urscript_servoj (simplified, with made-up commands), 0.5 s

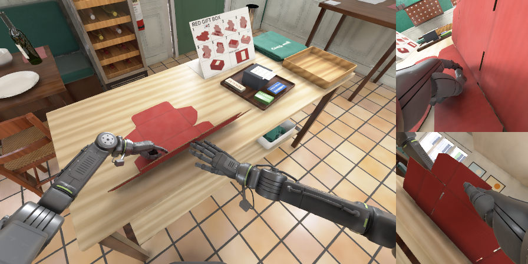R joints 26 50 -66 116 5 -3 39, 421 -25 886, 34 57 -75, 39 64 66, 26, tips 46 87 62, 23 120 82, 3 131 82, -15 121 82, -34 105 70. L joints 27 31 -33 65 95 -60 -56, 517 169 772, -15 -39 -91, -59 77 -23, 0, tips 27 -66 79, 25 -93 101, 4 -34 54, -9 -32 50, -18 -32 46. Torso joints 753. Base. Head 0 50. Camera 129 0 1418, 64 0 -77, 0 -100 0
right: servoj([0.4523, 0.8808, -1.1537, 2.0164, 0.0813, -0.0449, 0.6817])
right: rq_move(173)
right: set_thumb([0.046, 0.087, 0.062])
right: set_index([0.023, 0.120, 0.082])
right: set_middle([0.003, 0.131, 0.082])
right: set_ring([-0.015, 0.121, 0.082])
right: set_little([-0.034, 0.105, 0.070])
left: servoj([0.4782, 0.5473, -0.5695, 1.1387, 1.6590, -1.0541, -0.9854])
left: rq_move(255)
left: set_thumb([0.027, -0.066, 0.079])
left: set_index([0.025, -0.093, 0.101])
left: set_middle([0.004, -0.034, 0.054])
left: set_ring([-0.009, -0.032, 0.050])
left: set_little([-0.018, -0.032, 0.046])
set_torso([0.753])
set_base([0.000, 0.000, 0.0000])
set_head([-0.0014, 0.8782])

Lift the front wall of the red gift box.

right: servoj([0.2347, 1.1246, -1.1404, 2.1203, 0.0339, 0.0405, 0.6271])
right: rq_move(177)
right: set_index([0.023, 0.120, 0.081])
right: set_middle([0.003, 0.128, 0.086])
left: servoj([0.4836, 0.5457, -0.5816, 1.1307, 1.6417, -1.0523, -0.9722])
left: set_thumb([0.028, -0.066, 0.079])
left: set_index([0.019, -0.079, 0.106])
left: set_little([-0.018, -0.031, 0.046])
set_base([0.000, 0.000, -0.0001])
